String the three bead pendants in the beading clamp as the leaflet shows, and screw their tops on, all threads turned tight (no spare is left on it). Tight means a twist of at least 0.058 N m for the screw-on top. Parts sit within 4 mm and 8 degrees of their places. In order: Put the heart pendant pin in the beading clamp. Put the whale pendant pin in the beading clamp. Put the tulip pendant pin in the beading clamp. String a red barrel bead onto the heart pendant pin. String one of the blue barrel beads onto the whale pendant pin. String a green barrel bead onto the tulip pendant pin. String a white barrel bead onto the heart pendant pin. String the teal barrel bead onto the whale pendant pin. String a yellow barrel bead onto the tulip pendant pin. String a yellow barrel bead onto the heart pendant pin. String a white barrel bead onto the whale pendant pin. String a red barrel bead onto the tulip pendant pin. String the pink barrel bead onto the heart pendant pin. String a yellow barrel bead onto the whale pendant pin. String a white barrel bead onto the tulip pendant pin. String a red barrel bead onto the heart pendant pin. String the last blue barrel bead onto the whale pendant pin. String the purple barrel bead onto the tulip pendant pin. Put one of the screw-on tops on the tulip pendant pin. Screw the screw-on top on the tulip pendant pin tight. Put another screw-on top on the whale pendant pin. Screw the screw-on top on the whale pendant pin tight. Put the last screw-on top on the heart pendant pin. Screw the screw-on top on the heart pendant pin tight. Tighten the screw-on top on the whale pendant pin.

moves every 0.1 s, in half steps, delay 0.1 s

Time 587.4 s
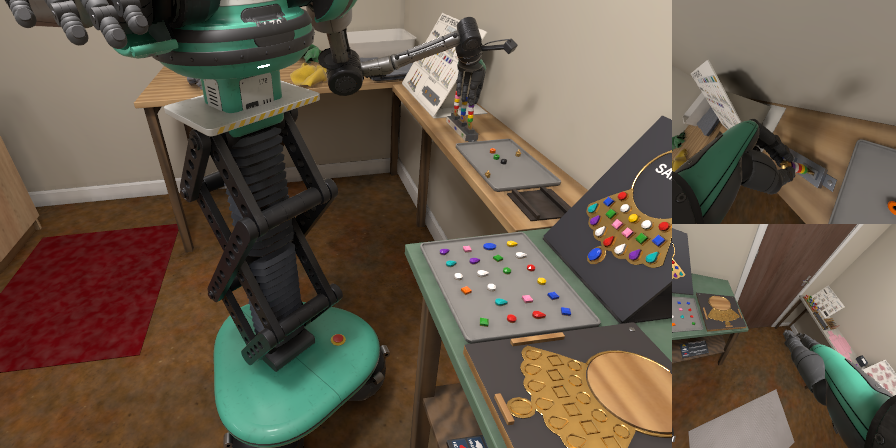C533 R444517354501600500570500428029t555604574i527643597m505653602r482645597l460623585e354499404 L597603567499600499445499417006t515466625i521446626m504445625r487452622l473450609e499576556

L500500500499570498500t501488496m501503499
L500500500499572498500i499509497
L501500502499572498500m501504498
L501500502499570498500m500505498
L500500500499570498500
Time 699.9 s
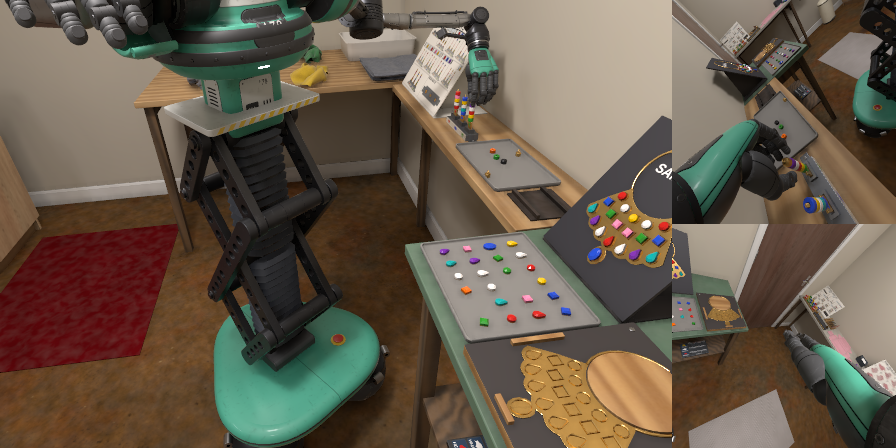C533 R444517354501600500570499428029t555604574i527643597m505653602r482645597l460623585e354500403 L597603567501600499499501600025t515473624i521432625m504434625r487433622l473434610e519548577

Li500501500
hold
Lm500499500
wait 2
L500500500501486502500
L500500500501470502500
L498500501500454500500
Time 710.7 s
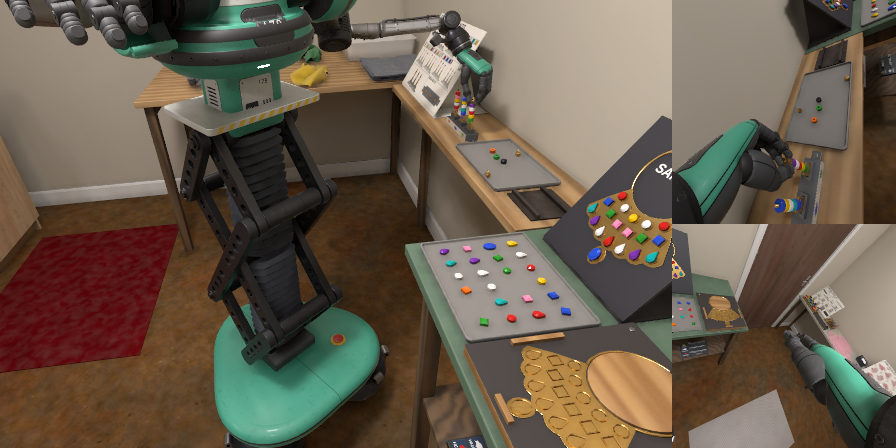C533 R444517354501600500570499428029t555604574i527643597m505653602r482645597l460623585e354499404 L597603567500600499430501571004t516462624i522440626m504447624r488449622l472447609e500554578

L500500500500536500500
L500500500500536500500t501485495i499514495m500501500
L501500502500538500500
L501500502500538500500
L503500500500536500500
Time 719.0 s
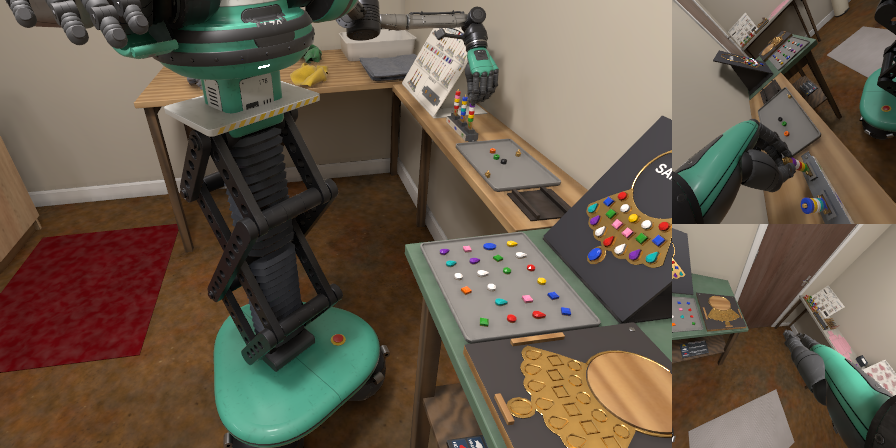C533 R444517354501600500570500428029t555604574i527643597m505653602r482645597l460623585e354499404 L597603567501600499494501600002t518462624i520439626m505451624r488450622l472447609e519548578

hold
hold
Lt496488495m500496501
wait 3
Lt495489496m500497502
L500500500501502502500t497494498i500509497m500498501
L501500502501504502500t500499500i500501500m500499500
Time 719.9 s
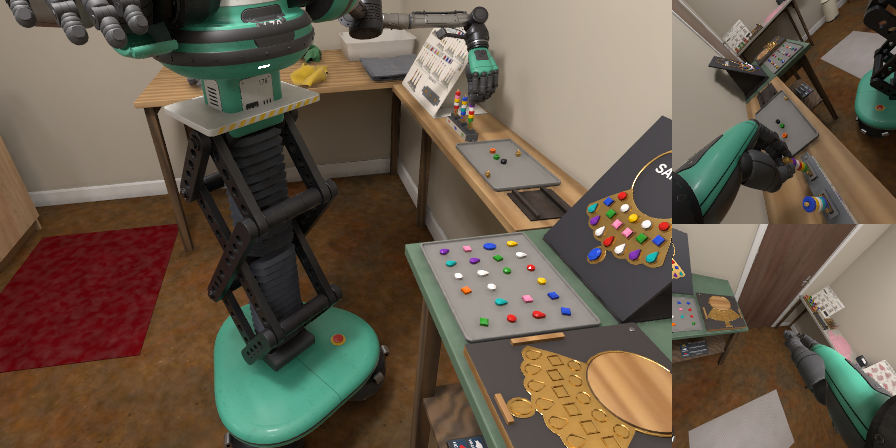C533 R444517354501600500570499428029t555604574i527643597m505653602r482645597l460623585e354499404 L597603567501600499497501600002t517462624i520439626m505450624r488450622l472447609e519547577

Lt500501500i500499500r500499500l500499500
Lt500501500i500499500m500498500r500498500l500498500
Lt500502499i500499499m500497500r500497500l500497500
Lt500503499i500498499m500496500r500496500l500496500
Lt499508500i500493499m500487501r500493499l500490500
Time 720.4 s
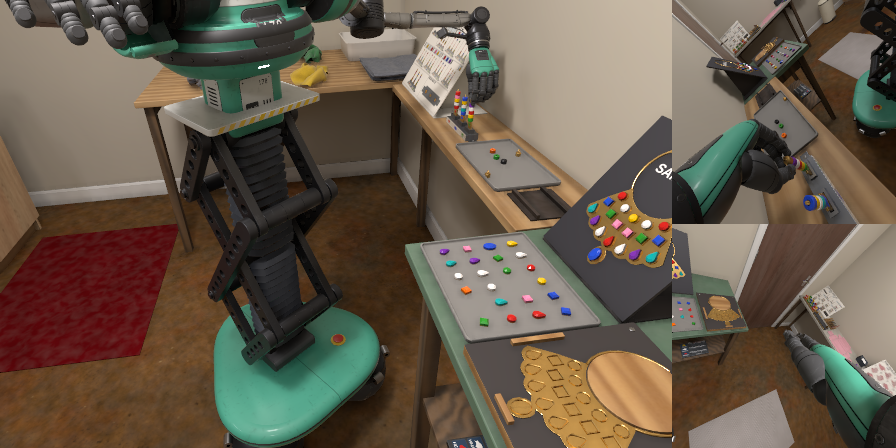C533 R444517354501600500570499428029t555604574i527643597m505653602r482645597l460623585e354499404 L597603567500600499498501600008t517464623i520436626m505448623r488447622l472444609e520547577

Lt499508501i500494500m500486502r500488500l500491500
Lt499506501i501497500r500489500l500492500
Lt499503501i501502500r500491501l500493500
hold
Lt499501500
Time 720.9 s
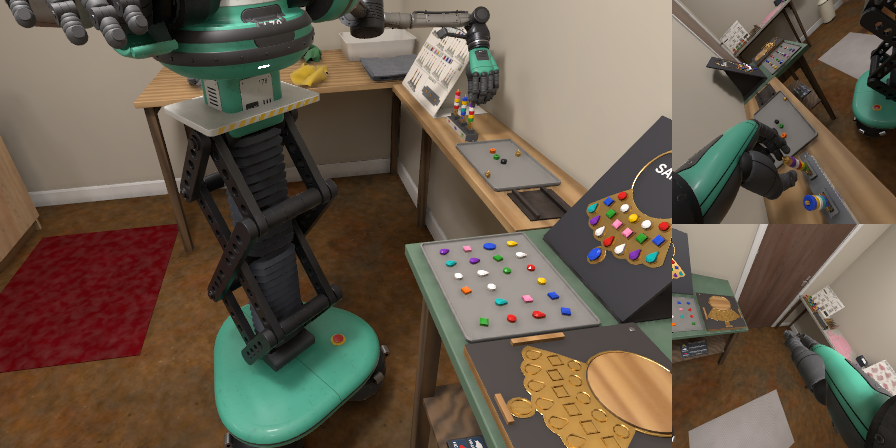C533 R444517354501600500570500428029t555604574i527643597m505653602r482645597l460623585e354499404 L597603567500600499498501600025t516473624i521432625m504434625r488433622l472432609e520547577

hold
hold
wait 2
L500498500502486499500
L499498498500470497500
L497500500499454498500e451514508
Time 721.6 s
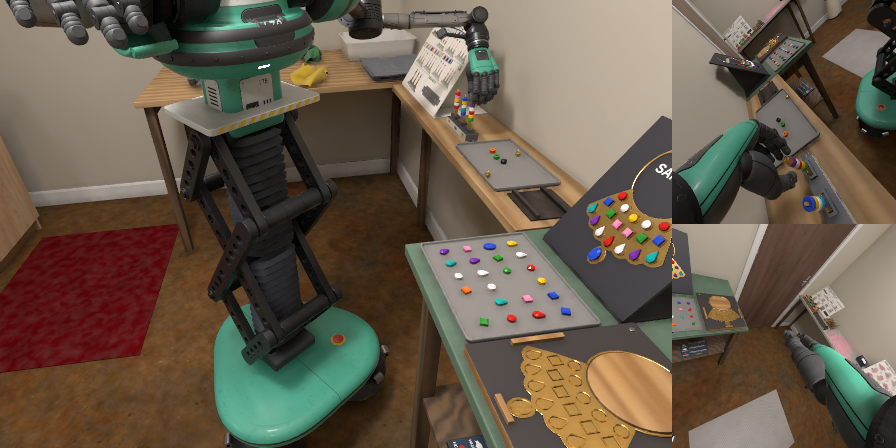C533 R444517354501600500570500428029t555604574i527643597m505653602r482645597l460623585e354499404 L597603567501600500487500599025t515473624i521433625m505434625r488433622l472431609e516549578

L497500500500442500500
L496498498500436500500
L499498498499434498500
L500500497499434498500
L500500497500438500500
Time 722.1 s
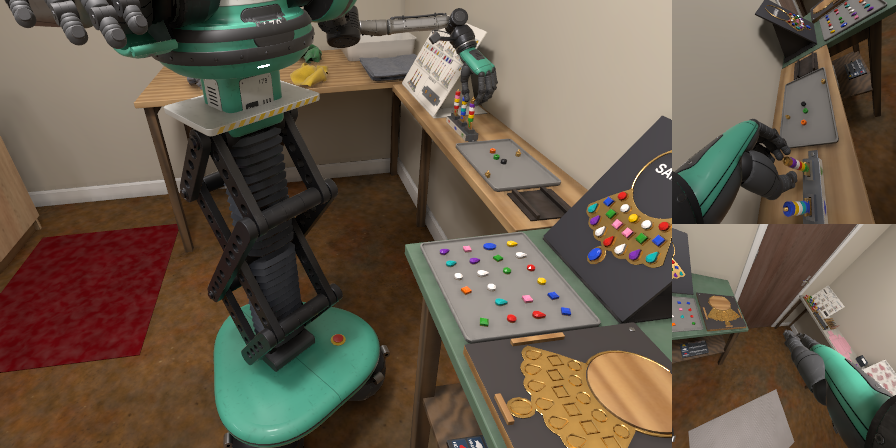C533 R444517354501600500570500428029t555604574i527643597m505653602r482645597l460623585e354499404 L597603567501600500434501575025t515473624i521433625m505434625r488433622l472431609e500553578

L499500498500452500500
L500500500500466500500t500498500i500503500m499502500r500503500l500503500
L500500500500482500500t500495500i500505500m499504500r500505500l500505500e488512492
Li500505500m500504500r500506500l500505500
Lt500496500i500505500m500505500r500506500l500505500
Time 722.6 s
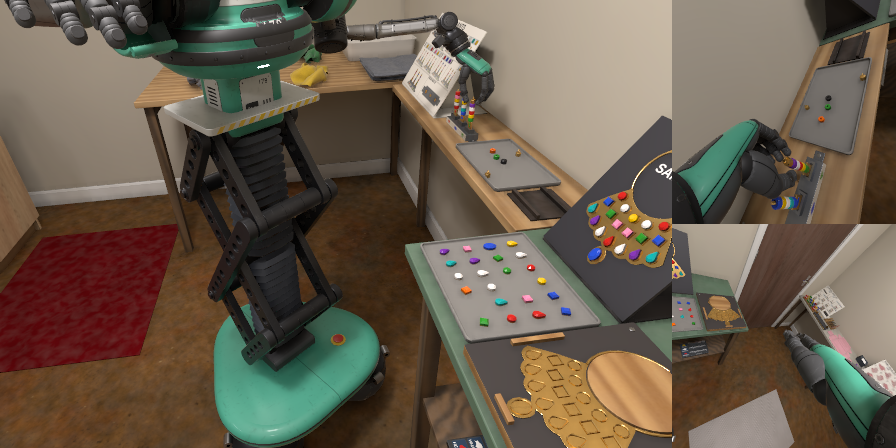C533 R444517354501600500570500428029t555604574i527643597m505653602r482645597l460623585e354499404 L597603567501600500416501555018t515469624i521437625m504437625r488437622l472435609e494556577

Lt500496500i500505500m500505500r500506500l500505500
Li500505500m500505500r500506500l500505500
Lt500496500i500506500m500505500r500506500l500505500
Lt500501500i500501500m500505500r500506500l500505500
Lm500505500r500505500l500505500
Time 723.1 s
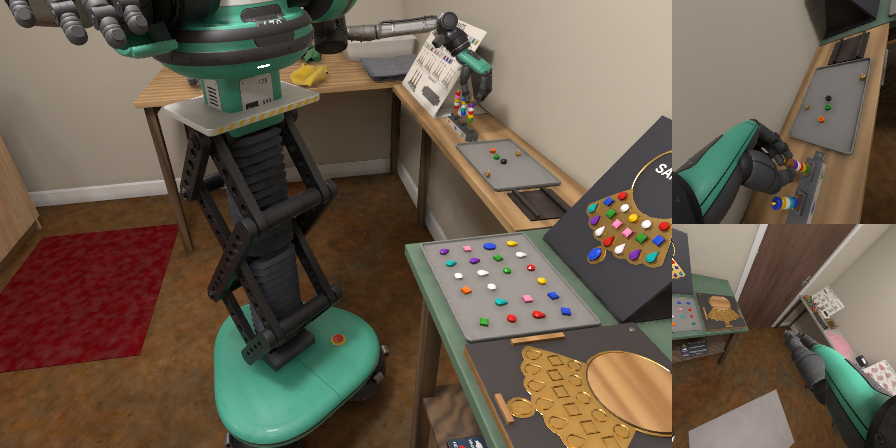C533 R444517354501600500570499428029t555604574i527643597m505653602r482645597l460623585e354499404 L597603567501600500416501555009t515467625i521442626m504444625r488446622l472442609e494556577

Lm500505500l500505500
Lt500494499i500506499m500500499r500502500l501504500
Lt501488497i499508498m500500499
Lt501490498m500499499
Li499508498r500501499l500501500
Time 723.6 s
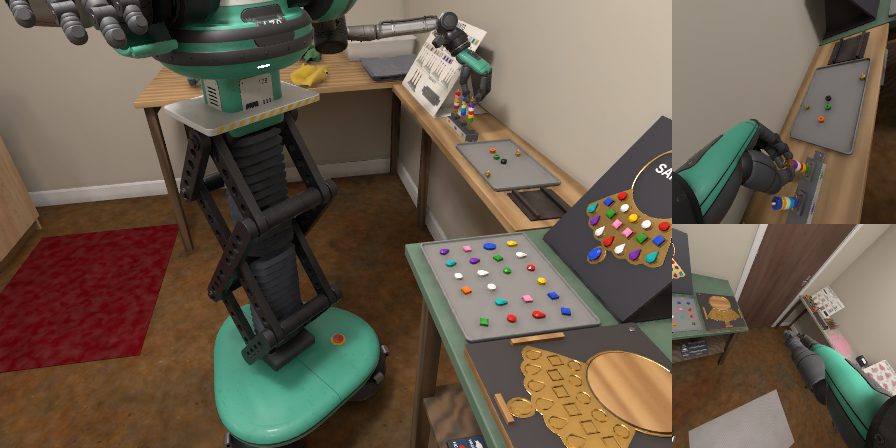C533 R444517354501600500570499428029t555604574i527643597m505653602r482645597l460623585e354499404 L597603567501600500416501555006t515465624i521442626m504447624r488450622l473448609e494556577

Li500508497
Lt501491498i500509497
Lt501491497m500501500
Lt501490497
L500500500498506501500i499509497
L500500500497514500500
L501500502499524498500t502490497
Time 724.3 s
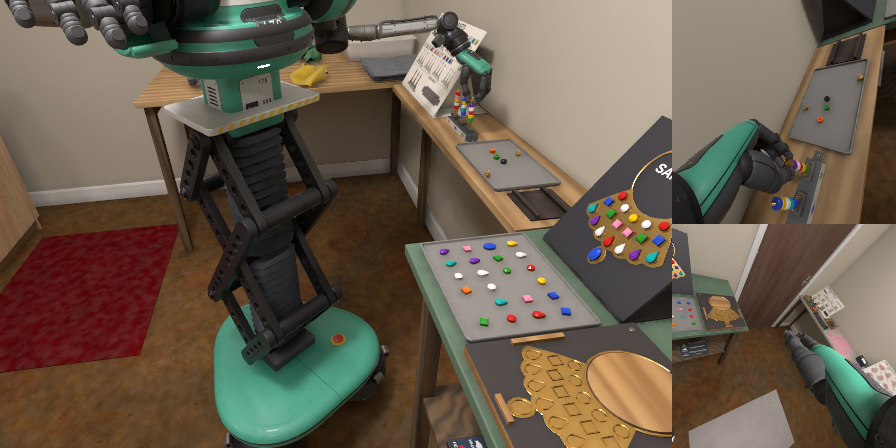C533 R444517354501600500570499428029t555604574i527643597m505653602r482645597l460623585e354499404 L597603567501600499419501559005t515465624i521442626m504448624r488451621l473449609e495556577

L503500500500534500500i499510497
L503500500500538500500
L502500499500536500500t501492498i499509497
L500500500500536500500t501491497i499510496
L500500500500536500500t500489497i499511496
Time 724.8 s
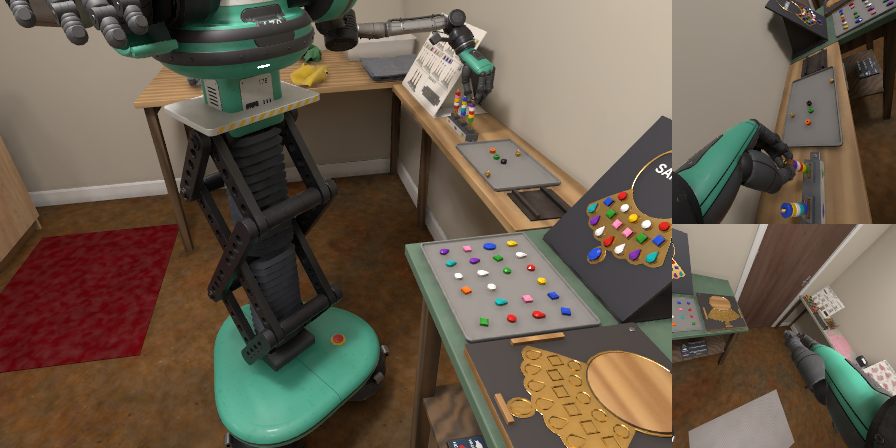C533 R444517354501600500570499428029t555604574i527643597m505653602r482645597l460623585e354499404 L597603567501600499443502582005t516465624i521442626m504448624r488451621l473449609e503554578

L502500499500536500500t500488496
L502500499501538502500m500501499
L503500500501538502500t499488496
L502500499500536500500i499512496
L500500500500536500500t498488496
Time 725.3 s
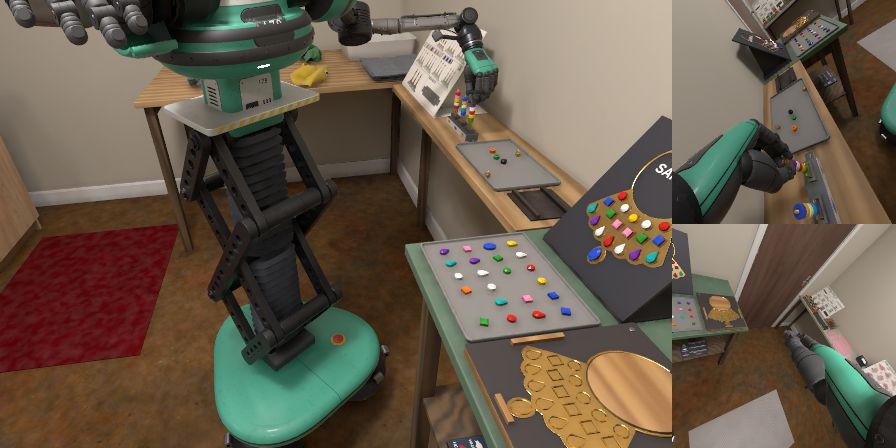C533 R444517354501600500570499428029t555604574i527643597m505653602r482645597l460623585e354499404 L597603566501600499475501597004t517464624i521442626m504448624r488451621l473449609e513551578

L500498500500536500500
L500498500500528500500
L502498499500518500500t497490497
L502500499500510500500
hold
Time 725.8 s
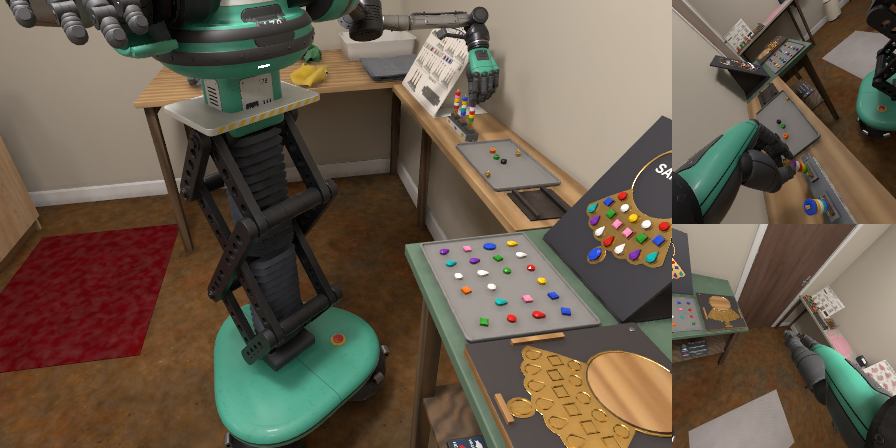C533 R444517354501600500570499428029t555604574i527643597m505653602r482645597l460623585e354499404 L598603566501600498497502600004t517464624i521442627m504449624r488451621l473449609e519548577

hold
Lt496487495i499514495
Lt497485495i499515495m501501500
Lt496486495i499515494
hold
Lm500502499
Lt497489496i499512495m500501499
L497498503t499496499i500505499m500501500
L495498504503502500500t500501500i500499500m500499500e497492505
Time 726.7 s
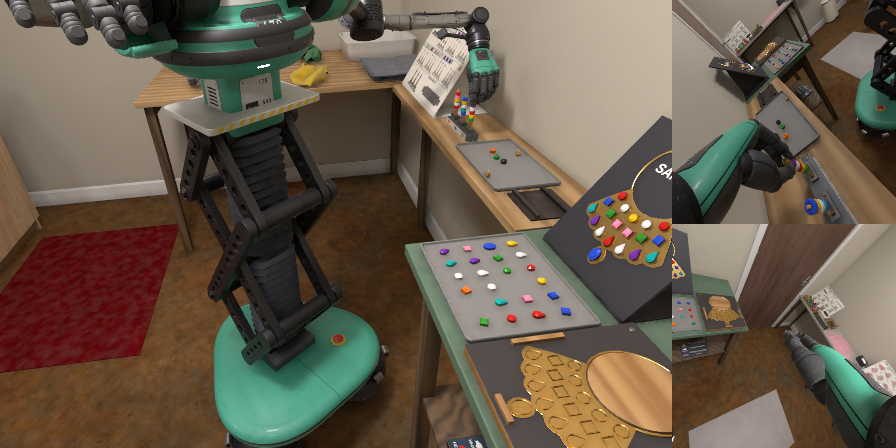C533 R444517354501600500570500428029t555604574i527643597m505653602r482645597l460623585e354499404 L597603566501600498497502600004t517463624i521442626m504449624r488451621l473449609e519548577

Lt500501500i500499500m500498500r500498500l500498500
Lt500502500i500499500m500497500r500497500l500497500
Lt500502500i500499500m500497501r500497500l500496500
Lt499505499i500495499m500493500r500494500l500494500
Lt499509500i499491499m500487501r500490500l500487500
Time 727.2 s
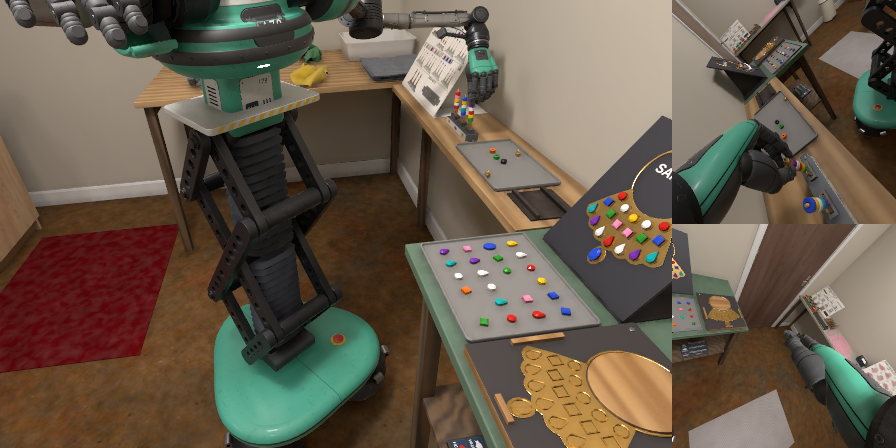C533 R444517354501600500570500428029t555604574i527643597m505653602r482645597l460623585e354499404 L597603567501600500498501600010t517466624i521439627m504445624r488448621l473445609e519547577

Lt498507500i500494499l500490500
Lt499504501m500493501r500490500l500492500
Li500501499r500493501l500495500
Li500501500
Li500501500
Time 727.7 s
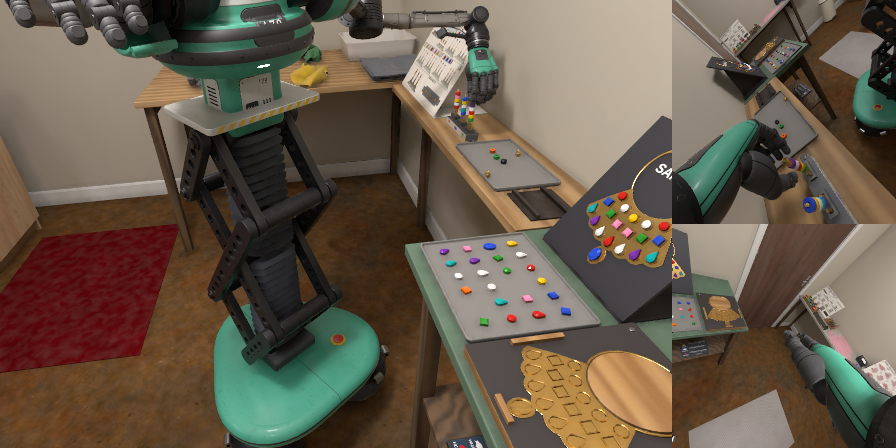C533 R444517354501600500570499428029t555604574i527643597m505653602r482645597l460623585e354499404 L597603567501600500498500600026t516474625i521433625m504433625r488434621l472432609e519547577

Lr500499500
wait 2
L500478500
L500460497500498500500
L503460492500490500500
L508470485500480500500
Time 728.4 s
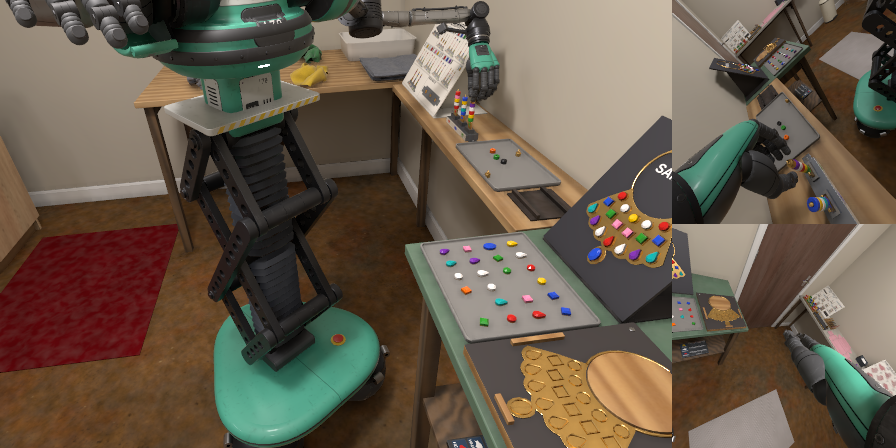C533 R444517354501600500570499428029t555604574i527643597m505653602r482645597l460623585e354499404 L597597566501600500496500600026t516474625i521433626m504433625r488433622l472431609e518547578

L513482478500472500500
L517496474500466500500t499497499i500503500m500502500r500503500l500502500
L517504474500464500500t500494499m500501500
L515508474500464500500t500497500m500502500e480510501
L514510477499462498500t500497500l500501500
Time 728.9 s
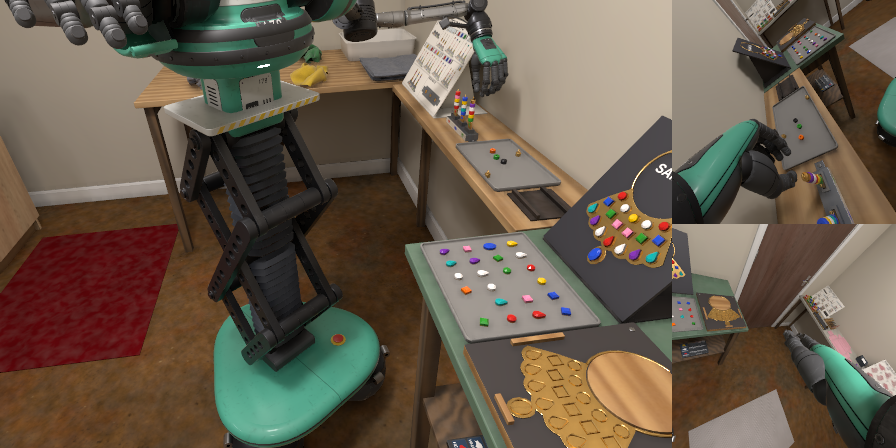C533 R444517354501600500570500428029t555604574i527643597m505653602r482645597l460623585e354499404 L601595560500600500468500595020t515470624i521436626m504435625r488435622l472432609e513549578

L511512480499462498500t500501500
L511514480499462498500
L511514480500464500500
L511514480500464500500
L511514480500464500500
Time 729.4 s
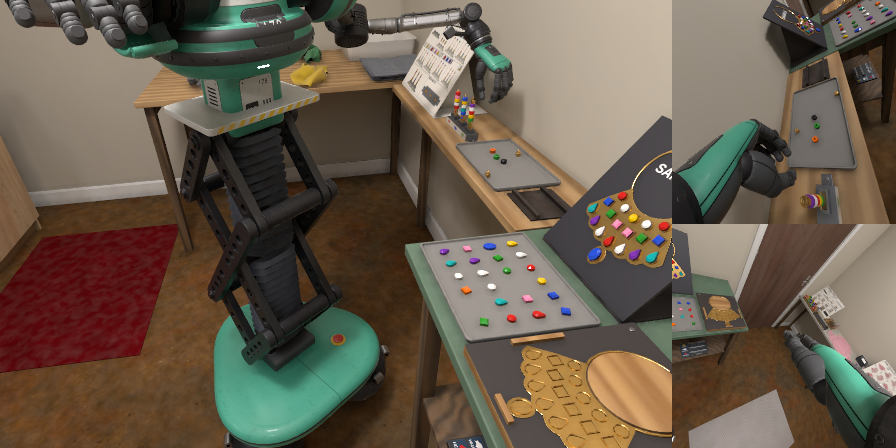C533 R444517354501600500570499428029t555604574i527643597m505653602r482645597l460623585e354499404 L604599555500600500437500577020t515470624i521436626m504436625r488435622l472433609e508553577

L513514481499462498500
L513514481499462498500
L511514480500464500500
L511512480500464500500e496504498
L511512480502462499500
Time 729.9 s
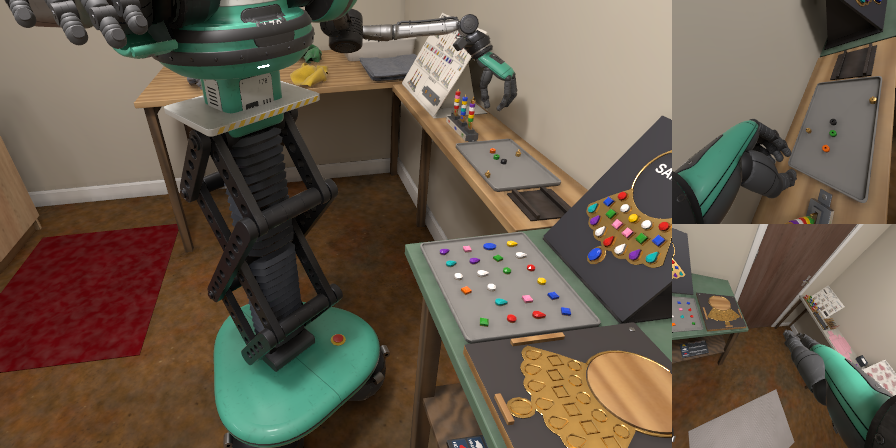C533 R444517354501600500570499428029t555604574i527643597m505653602r482645597l460623585e354499404 L608603549500600499414500551020t515471624i521436626m504436625r488435622l472433609e505556576

L511514480502462499500
L513514478500464500500
L511514480500464500500
L511514480500462500500
L513514481500462500500
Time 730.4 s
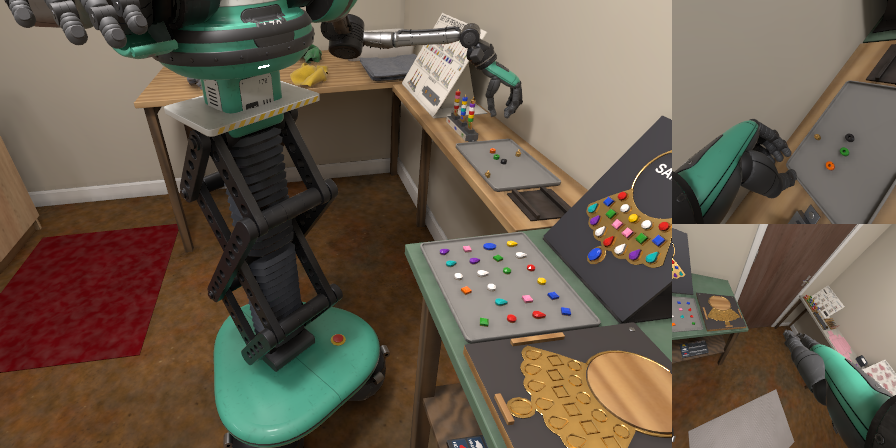C533 R444517354501600500570499428029t555604574i527643597m505653602r482645597l460623585e354499404 L611607544500600500402500518020t515471624i521436626m504436625r488435622l472433609e506561572

L514514480500464500500
L511514480500464500500
L511514480500462500500
L511514480500462500500
L511514480500464500500
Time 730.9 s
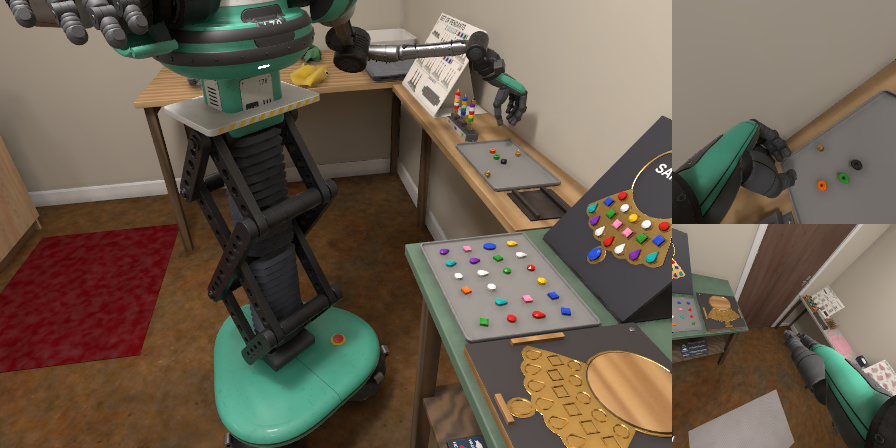C533 R444517354501600500570499428029t555604574i527643597m505653602r482645597l460623585e354499404 L614611539500600499402500482020t515471624i521436626m504436625r488435622l472433609e511568564

L513514478500464500500
L513514478501464502500e529516467
L511516480501464502500
L514516480502462499500
L513518478500462500500
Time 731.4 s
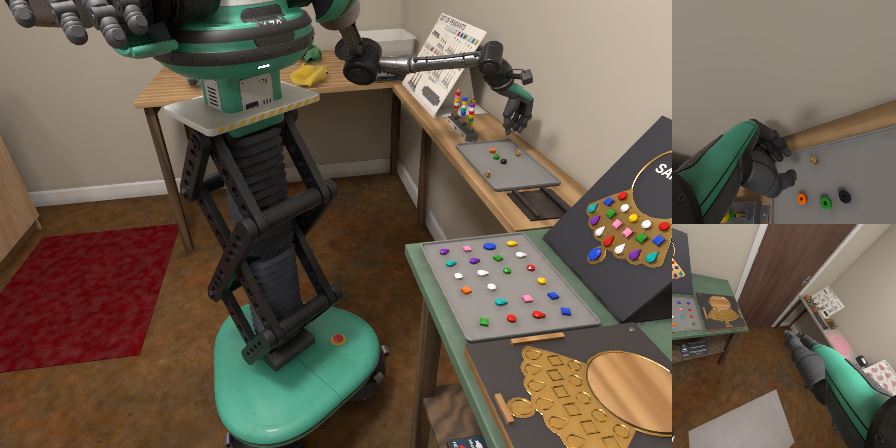C533 R444517354501600500570499428029t555604574i527643597m505653602r482645597l460623585e354499404 L618615533500600499414499449020t515471624i521436626m504436625r488435622l472433609e518573554

L511520480500464500500
L511522482500466500500
L508522488500476500500
L503520495
L500512500500498500500
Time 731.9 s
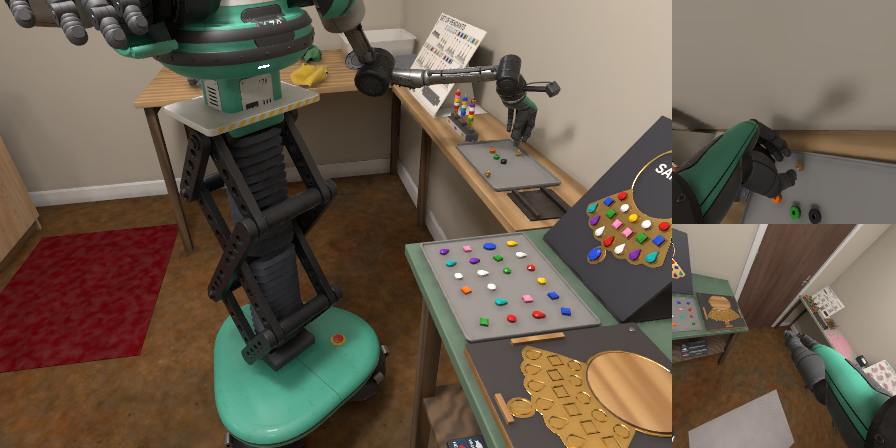C533 R444517354501600500570500428029t555604574i527643597m505653602r482645597l460623585e354499404 L621621529500600499432499427020t515471624i521436626m504436625r488435622l472433609e524576544

L500504500
hold
hold
L500500500
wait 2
L498512501501498502500
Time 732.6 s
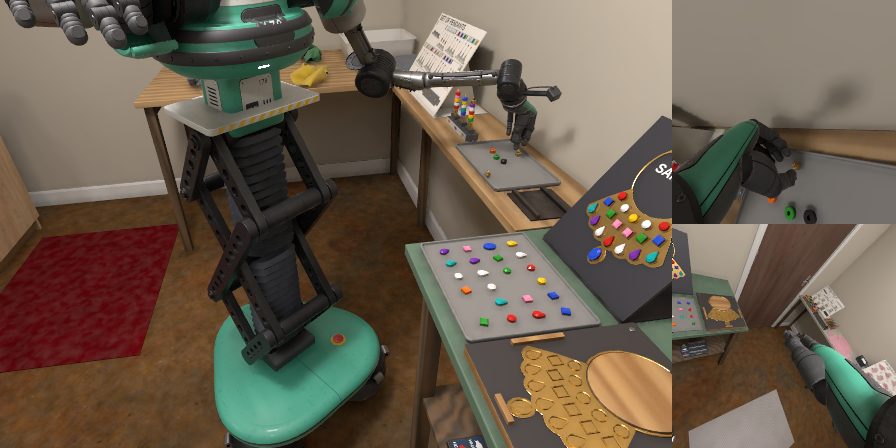C533 R444517354501600500570500428029t555604574i527643597m505653602r482645597l460623585e354499404 L621622529500600499432499427020t515471624i521436626m504436625r488435622l472433609e524576544

L498524501
L500526500
L500520500
L500514500
L500508500
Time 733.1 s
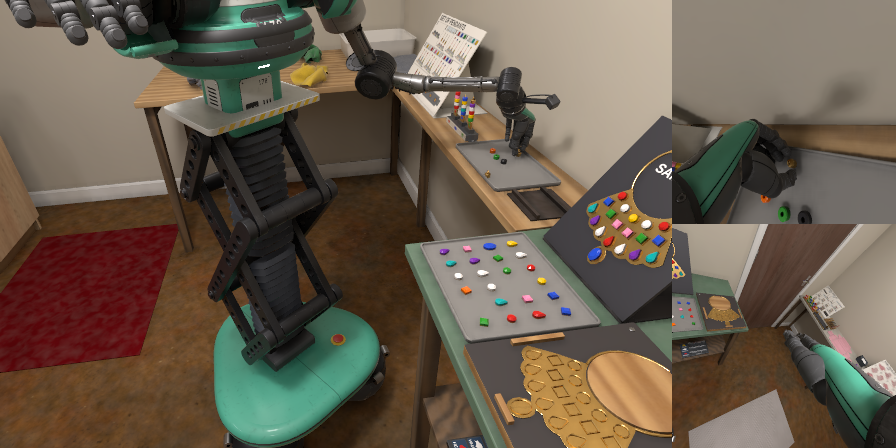C533 R444517354501600500570500428029t555604574i527643597m505653602r482645597l460623585e354499404 L620627529499600500433499426020t515471624i521436626m504436625r488435622l472433609e523577542

hold
hold
Lt500498500i500503500m500503500r500503500l500503500
Lt500496500i500505500m500505500r500505500l500505500
Lt500496500i500506500m500505500r500505500l500505500
Lt500496500i500506500m500505500r500505500l500505500
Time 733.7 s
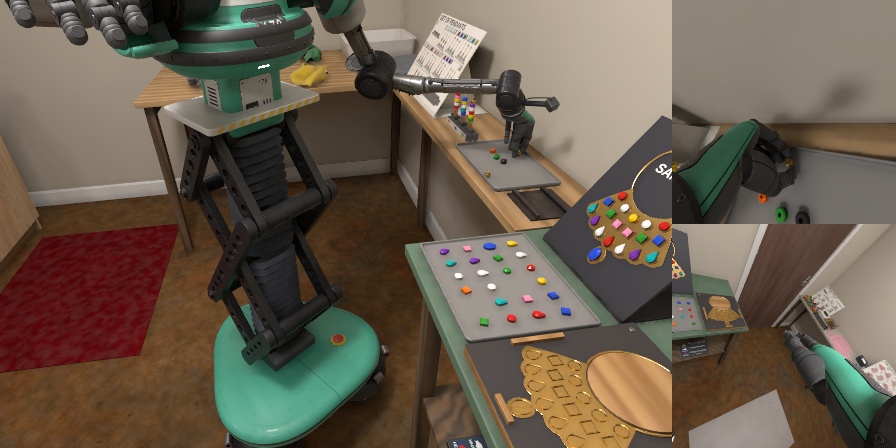C533 R444517354501600500570499428029t555604574i527643597m505653602r482645597l460623585e354499404 L621628529499600500433499426013t515468624i521440626m504440625r488440622l472437609e523577542

Lt500496500i500506500m500505500r500505500l500505500
Lt500501500i500501499m500505500r500505500l500505500
Lm500505500r500506500l500505500
Lm500505500r500505500l500505500
Lt500494499i500505500m500500499r500505500l500505500
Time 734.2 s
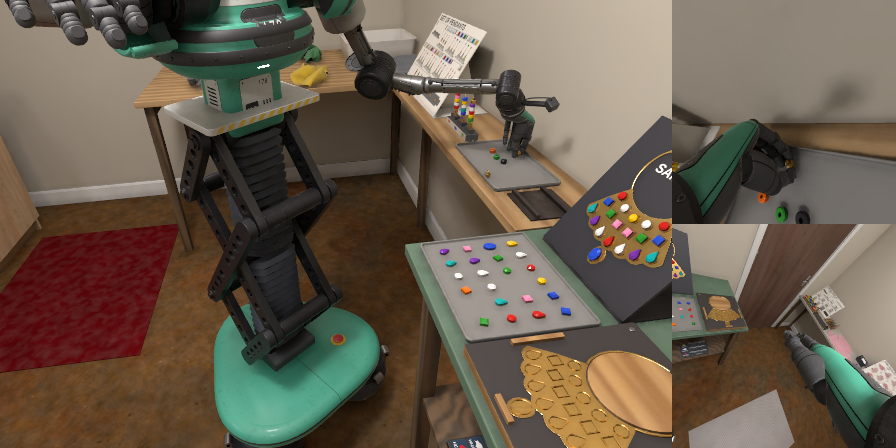C533 R444517354501600500570500428029t555604574i527643597m505653602r482645597l460623585e354499404 L620628529499600500433499426009t515468624i521441625m504447625r488448622l472445609e523577542

Lt501492498i500507499
hold
hold
hold
Lt501494499m500501500
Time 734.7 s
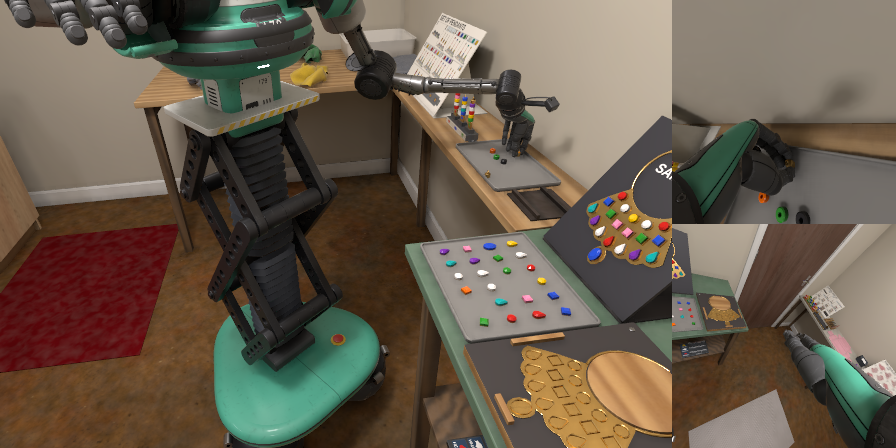C533 R444517354501600500570499428029t555604574i527643597m505653602r482645597l460623585e354499404 L620628529499600500433499426007t515466624i522443626m504446624r488451622l472448609e523577542

L500498500i499506498
L498482501e502494511
L495462507
L490446519500494500500
L483438536500488500500
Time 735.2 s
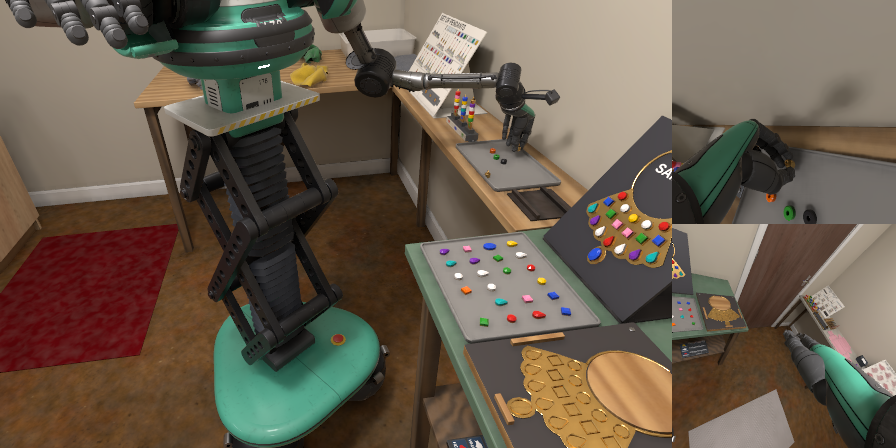C533 R444517354501600500570500428029t555604574i527643597m505653602r482645597l460623585e354499404 L619621531500600500434499425007t514466624i521443626m504447624r488451622l472448609e523576545

L477440547500486500500
L471444555501484502500
L470446557501484502500
L472446559500482500500
L470448560500482500500
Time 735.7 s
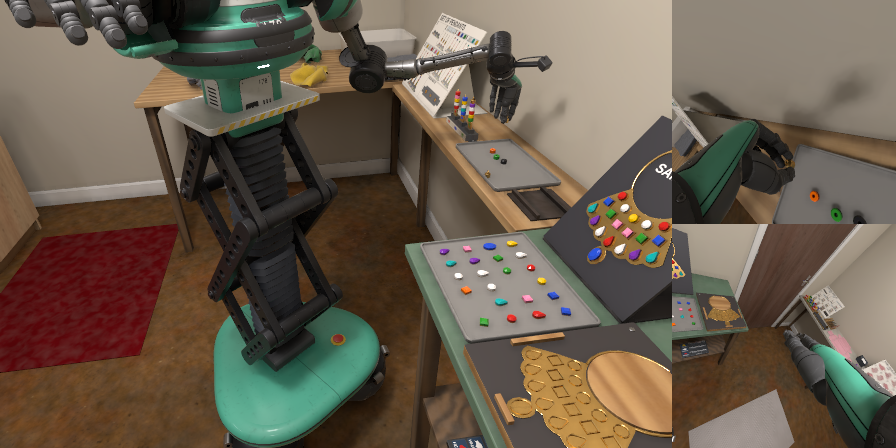C533 R444517354501600500570500428029t555604574i527643597m505653602r482645597l460623585e354499404 L612605545500600499446500416007t514466624i521443626m504447624r488451622l472448609e518575551

L469448559501482502500
L469452559501484502500t503494498i499507498e488490523
L470458560501484502500e486490523
L469470562500486500500e482494519
L469484562500488500500
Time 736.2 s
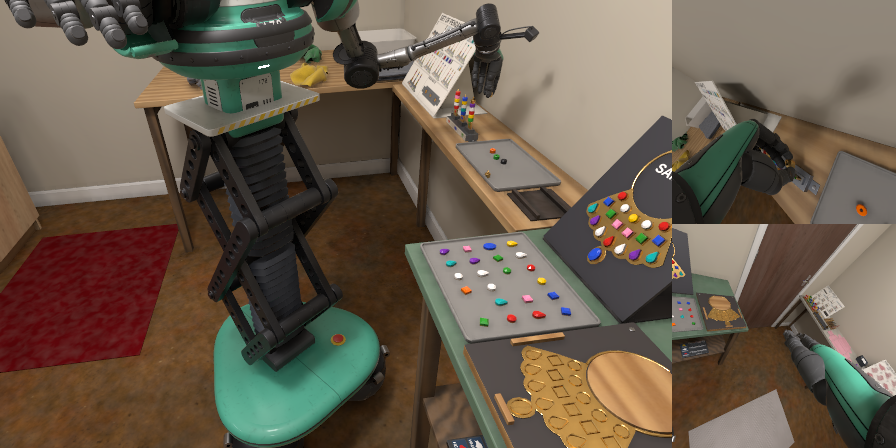C533 R444517354501600500570500428029t555604574i527643597m505653602r482645597l460623585e354499404 L603594562500600499459499409007t515466624i521443626m504447624r488451622l472448609e513573557

L469496562501488502500
L469500562501488502500
L470504560500488500500
L473510555500488500500
L482518540
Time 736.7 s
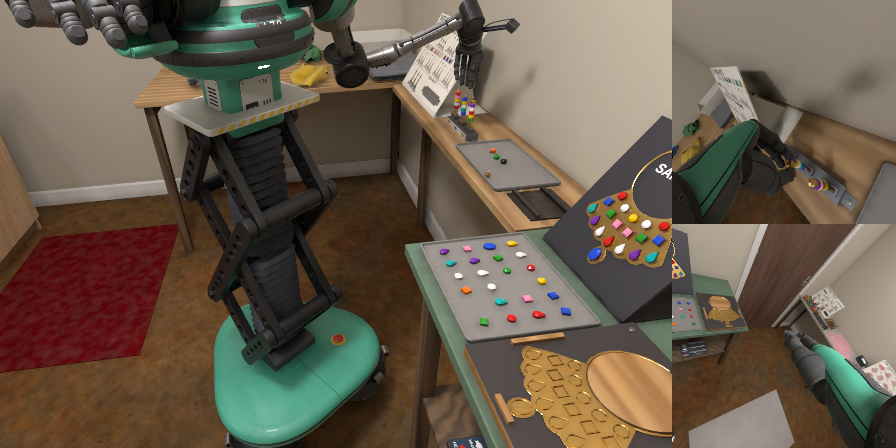C533 R444517354501600500570499428029t555604574i527643597m505653602r482645597l460623585e354500403 L595594578500600499469499405007t516467624i521443626m504447624r488451622l472448609e506574559

L491524523
L496518511
L500508503t501494499
L500502500
hold
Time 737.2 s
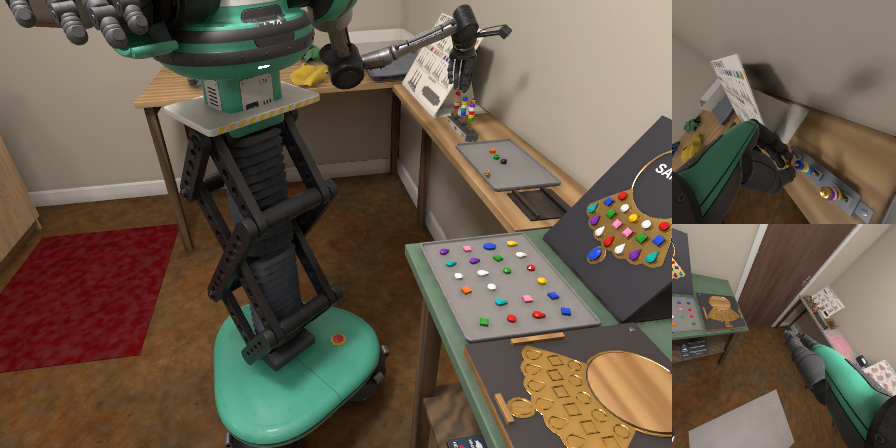C533 R444517354501600500570499428029t555604574i527643597m505653602r482645597l460623585e354499404 L594598581500600499470499405007t515467625i521443626m504447624r488451622l472448609e504574558

L500500500
hold
hold
L500506503e497496505
L500512506500502500500
L500510506
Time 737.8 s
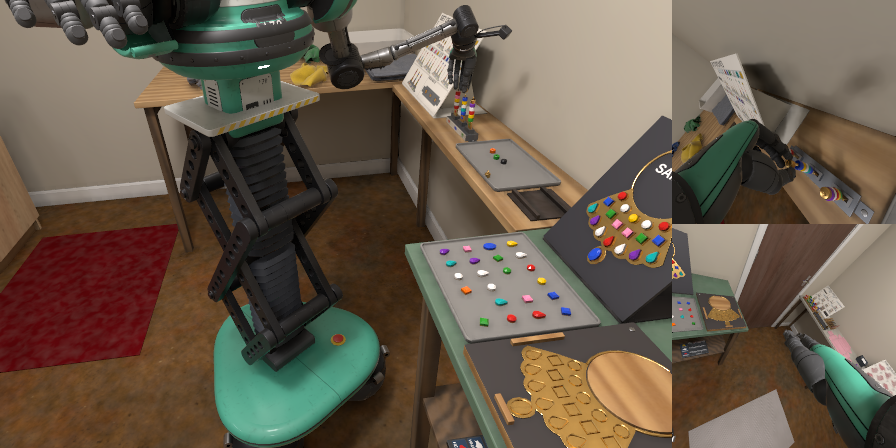C533 R444517354501600500570500428029t555604574i527643597m505653602r482645597l460623585e354499404 L594599582500600499469499405007t515467625i521443626m504447624r488451622l472448609e503574559

hold
L500500500
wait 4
L500502500
L500504500t500494498
L500506500
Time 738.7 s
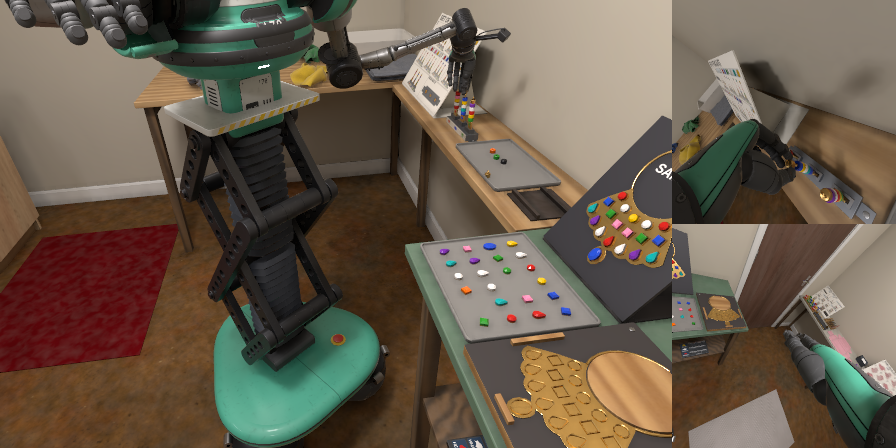C533 R444517354501600500570499428029t555604574i527643597m505653602r482645597l460623585e354499404 L594600582500600499469499405007t515467625i521443626m504447624r488451622l472448609e503574559

L500506500
hold
hold
L500502500
hold
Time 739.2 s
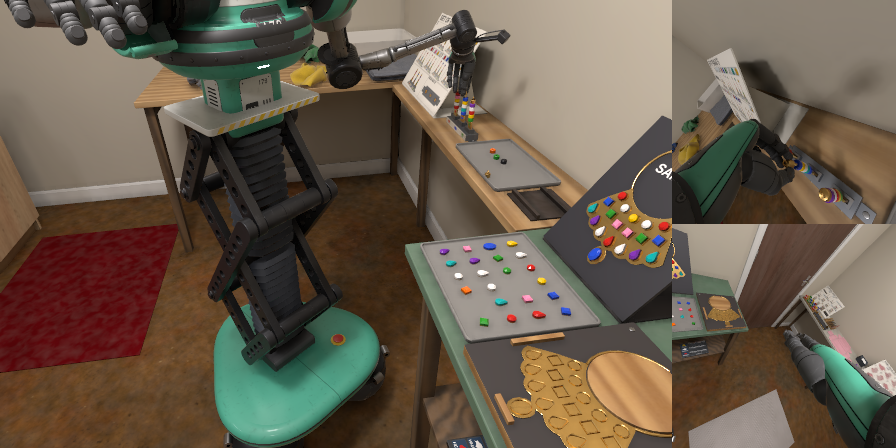C533 R444517354501600500570499428029t555604574i527643597m505653602r482645597l460623585e354499404 L594601582500600499469499405006t514466624i521443626m504447624r488451622l472448609e503574559

hold
hold
hold
hold
hold
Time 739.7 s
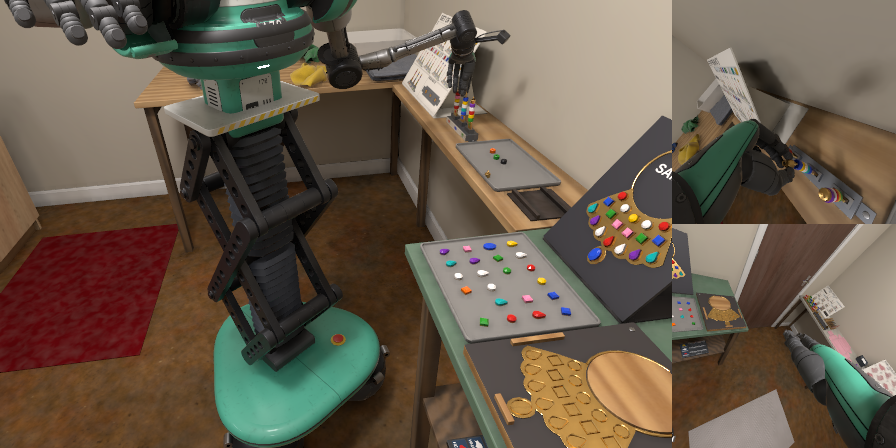C533 R444517354501600500570499428029t555604574i527643597m505653602r482645597l460623585e354499404 L594601582500600499469499405006t514466624i521443626m504447624r488451622l472448609e503574559

hold
hold
hold
L500492500
L500484500t503494499
L500486500
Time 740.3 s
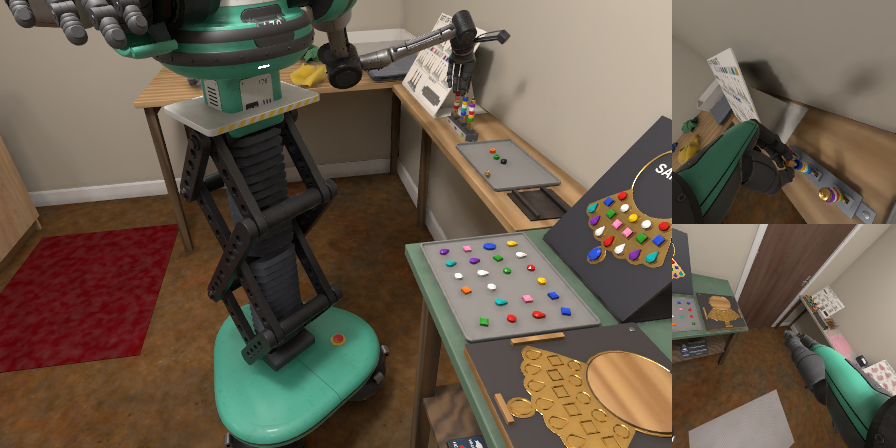C533 R444517354501600500570499428029t555604574i527643597m505653602r482645597l460623585e354499404 L594600582500600499469499405007t514466624i521443626m504447624r488451622l472448609e503574559

L500492500
hold
hold
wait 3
L500504500
L500506500
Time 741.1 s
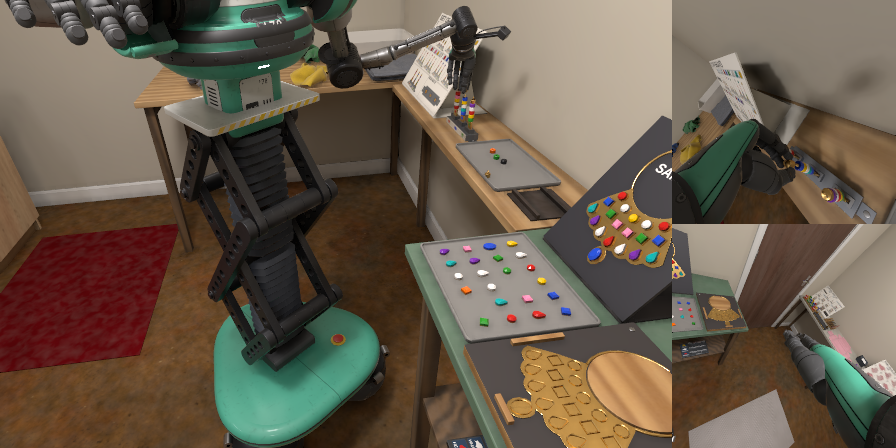C533 R444517354501600500570499428029t555604574i527643597m505653602r482645597l460623585e354499404 L594599582500600499469499405007t515467625i521443626m504447624r488451622l472448609e503574559

L500506500
L502502499499498498500
hold
L500498500500500500500
hold
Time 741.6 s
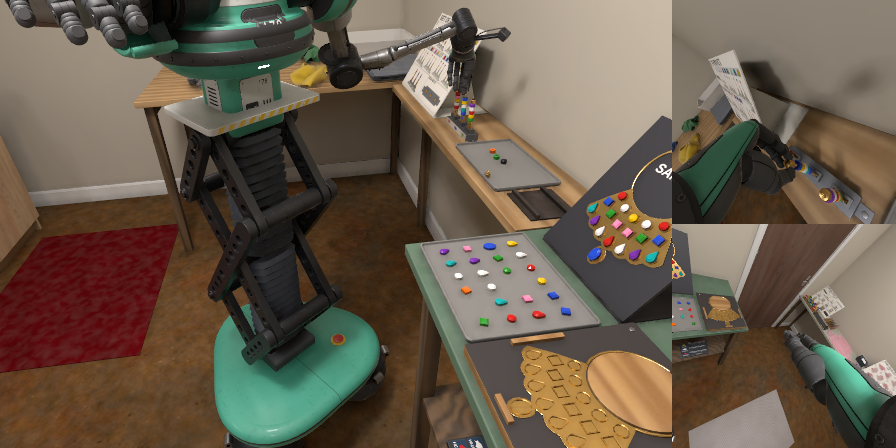C533 R444517354501600500570499428029t555604574i527643597m505653602r482645597l460623585e354499404 L594600582500600499469499405007t515467625i521443626m504447624r488451622l472448609e503574559

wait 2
L501502502
hold
L501504502
L500504500
L500506500
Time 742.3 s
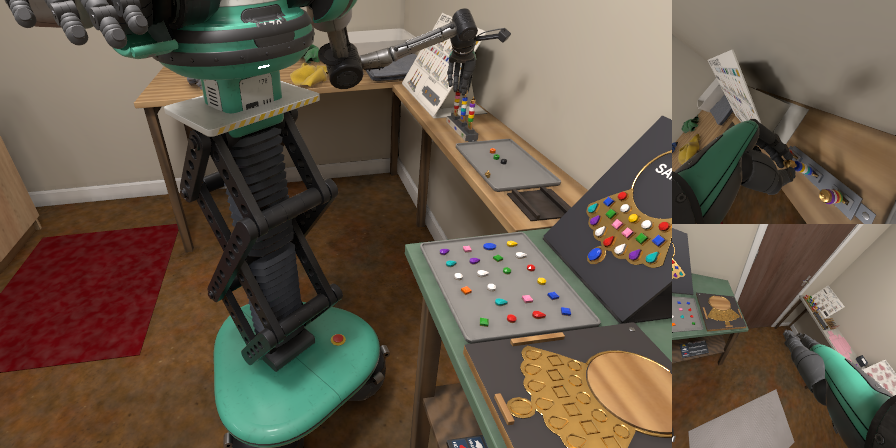C533 R444517354501600500570499428029t555604574i527643597m505653602r482645597l460623585e354499404 L594601582500600499469499405007t515467625i521443626m504447624r488451622l472448609e503574559

L500506500
Lt501494498
hold
hold
hold
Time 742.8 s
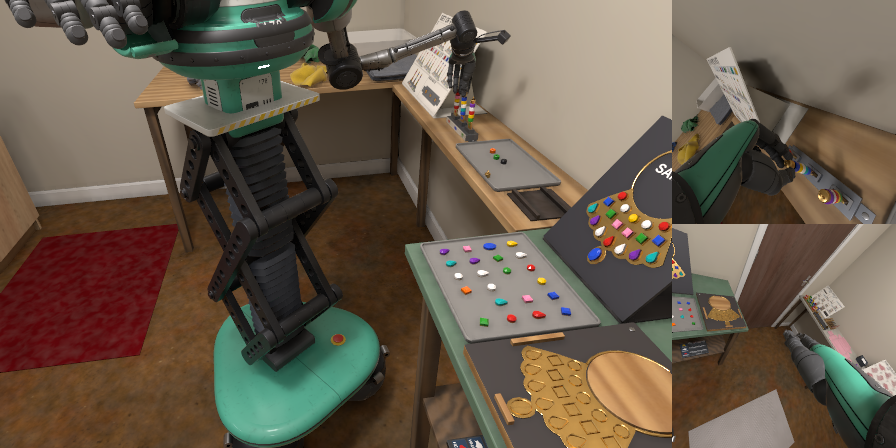C533 R444517354501600500570499428029t555604574i527643597m505653602r482645597l460623585e354499404 L594601582500600499469499405007t514467624i521443626m504447624r488451622l472448609e503574558

hold
L500500500501514502500t502490498i500509497m500501500
L503500500501530502500t502488497
L501500502500548500500i500510496
L501500502499562498500t502488497i499511496m500501499l501501500e454478529
